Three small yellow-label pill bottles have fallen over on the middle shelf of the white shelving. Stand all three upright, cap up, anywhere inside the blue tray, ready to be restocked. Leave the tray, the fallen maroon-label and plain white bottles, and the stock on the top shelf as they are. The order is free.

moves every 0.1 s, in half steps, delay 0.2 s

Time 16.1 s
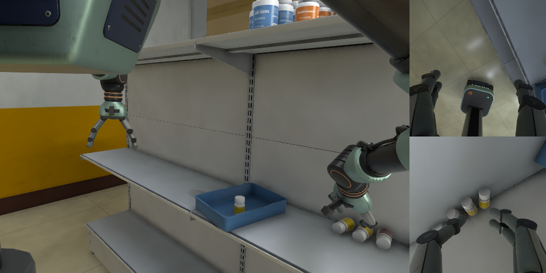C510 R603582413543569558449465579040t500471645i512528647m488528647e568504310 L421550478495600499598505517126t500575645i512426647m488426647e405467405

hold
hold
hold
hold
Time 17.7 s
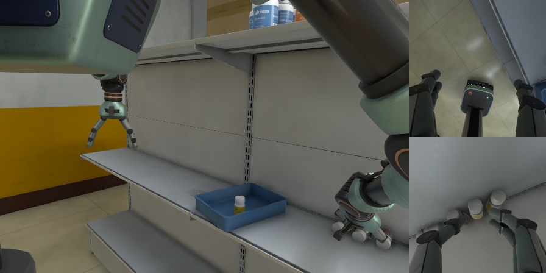C510 R607592415546563563440469574040t500471645i512528647m488528647e560514314 L421550478495600499598505517126t500575645i512426647m488426647e405467405

R505514508
R505508508
R502506504t500504500i500495500m500496500
R501502503t500505500i500494500m500495500
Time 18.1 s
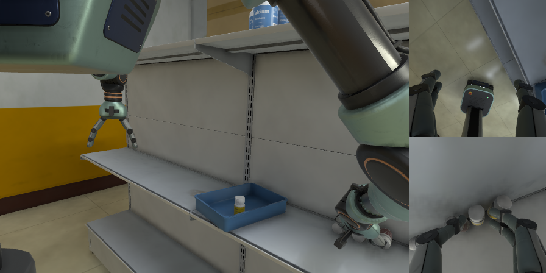C510 R609596417546561564439469573040t500471645i512528647m488528647e557516317 L421550478495600499598505517126t500575645i512426647m488426647e405467405

R501500503t500505500i500494500m500495500
Rt500505500i500494500m500495500
Rt500505500i500494500m500495500
R499498497t500505500i500494500m500495500
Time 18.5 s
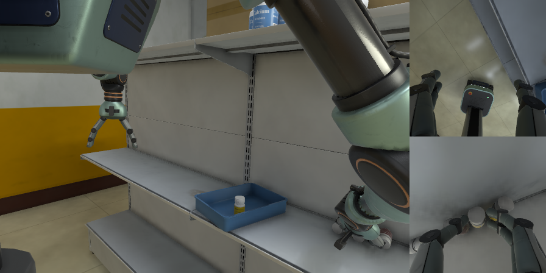C510 R609597418546562564439469573030t500476645i512523647m488524647e556517319 L421550478495600499598505517126t500575645i512426647m488426647e405467405

Rt500499500i500499499m500495500
Rm500495500
Rm500495500
Rm500495500
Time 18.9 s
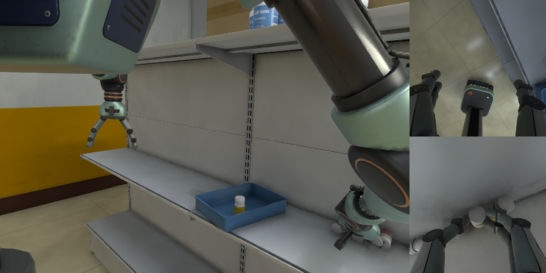C510 R609597418546561564439469573025t500477646i512521647m488518647e556517319 L421550478495600499598505517126t500575645i512426647m488426647e405467405

Rt500505499i500497499m500498499
R497496498t500511497i500492498m500495498
R495486497502502501500t500517494i500488496m500490496
R492470498503504502500t500517494i500487496m500489495
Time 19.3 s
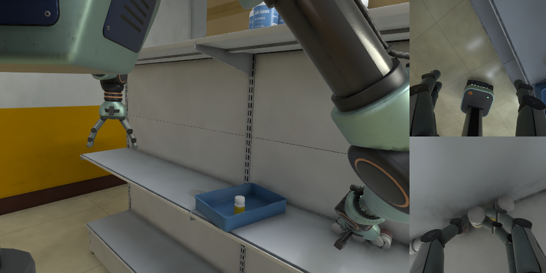C510 R609597418546561564439469573024t500477646i512521646m488515647e556517319 L421550478495600499598505517126t500575645i512426647m488426647e405467405

R484450504506510509500i500486496m500488495
R468436513510516518500
R453432527515524530500i500485495m500492497
R438434540517530538500
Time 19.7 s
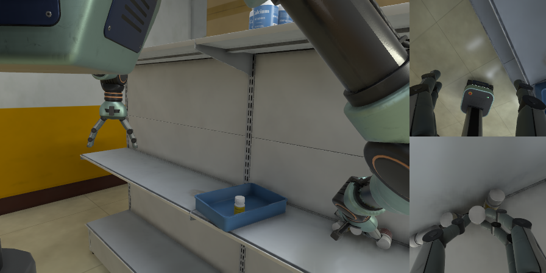C510 R607590419546562564445464575019t500480645i512521647m488512645e558515316 L421550478495600499598505517126t500575645i512426647m488426647e405467405

R424444547517532545500
R418452551515532549500
R413464555514528551500
R407470560513524552500
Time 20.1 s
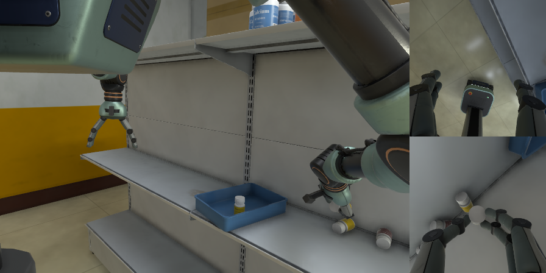C510 R591577429540568561480442579019t500480645i512521647m488512645e561513317 L421550478495600499598505517126t500575645i512426647m488426647e405467405

R403476563513520552500
R400476568513518552500
R404482566512516549500i500484494m500493498
R402486564512514549500
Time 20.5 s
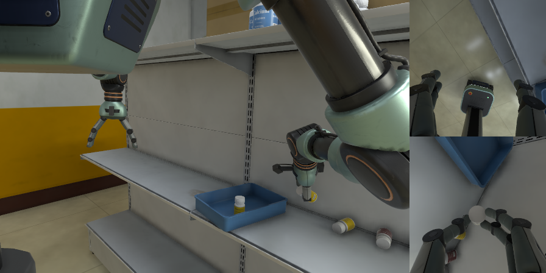C510 R571572442523575562516434574019t500480645i512521647m488512645e554519327 L421550478495600499598505517126t500575645i512426647m488426647e405467405

R400492563508514552500
R400496561506514555500
R406502550502516555500
R411508542496520556500
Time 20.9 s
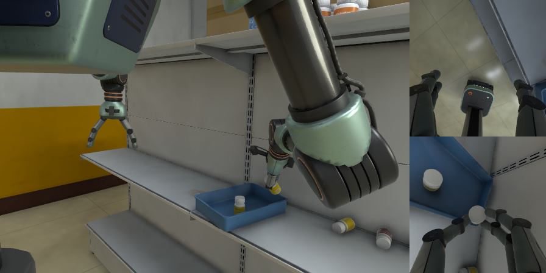C510 R550571456501576565547442566019t500480645i512520647m488512646e543525338 L421550478495600499598505517126t500575645i512426647m488426647e405467405

R418512530490522555500
R427514519484520553500
R434520512482520552500
R442526507481520547500
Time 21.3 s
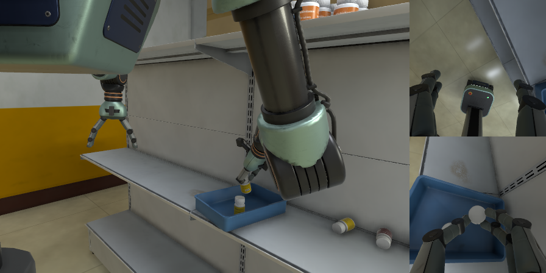C510 R534573463483576563572466560019t500480645i512520647m488512646e536526345 L421550478495600499598505517126t500575645i512426647m488426647e405466405

R457534502484514535500
R472534499489508522500
R488524497494504510500
R495510497498502503500
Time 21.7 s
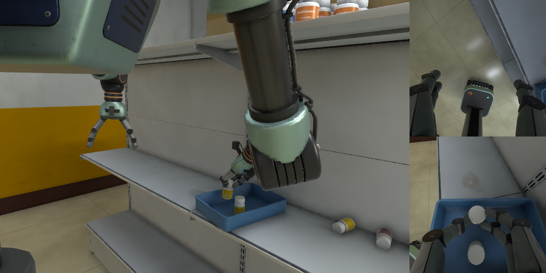C510 R524580464468576556584497553019t500480645i512520647m488512646e531526352 L421550478495600499598505517126t500575645i512426647m488426647e405466405

hold
hold
Rm500494498
hold
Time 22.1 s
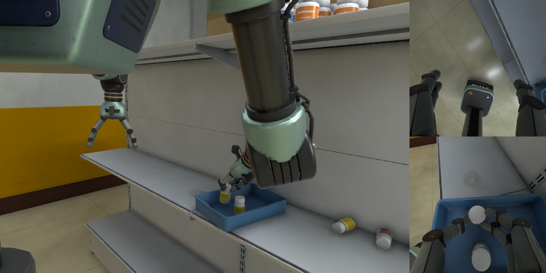C510 R522582464466576555585500552019t500480645i512520647m488512646e530526353 L421550478495600499598505517126t500575645i512426647m488426647e405466405

hold
R501498498
hold
hold
